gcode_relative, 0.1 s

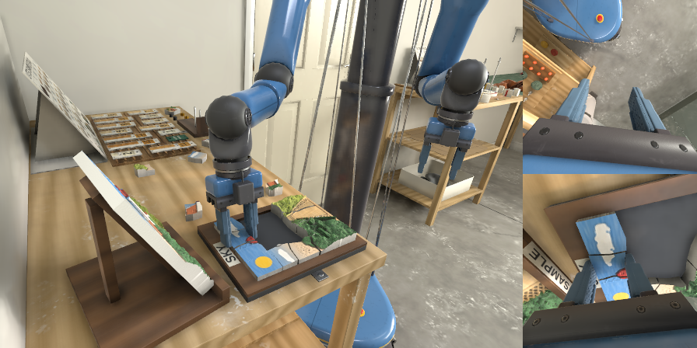R 610 -107 35, 11 17 -98, -82 57 1, 44. L 219 236 91, 0 0 -100, 0 100 0, 60. Base. Camera 1062 122 416, -83 -35 -44, -41 91 5

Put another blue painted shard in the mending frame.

T1 G91 G1 X0.0 Y0.0 Z0.0 A0.0 B0.0 C0.0 S58.9
